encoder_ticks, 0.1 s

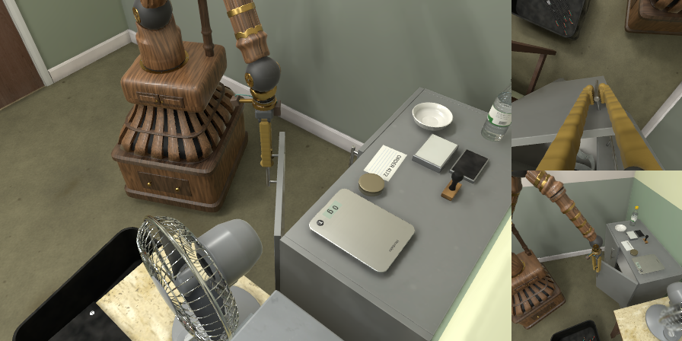R joints -50 34 115 1 31 -52, 509 577 725, 0 1 -100, -98 -19 0, 11. Camera 1451 838 1709, -65 -21 -73, -26 96 -5
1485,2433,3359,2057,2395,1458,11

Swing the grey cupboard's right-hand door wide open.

1525,2419,3390,2046,2384,1324,0
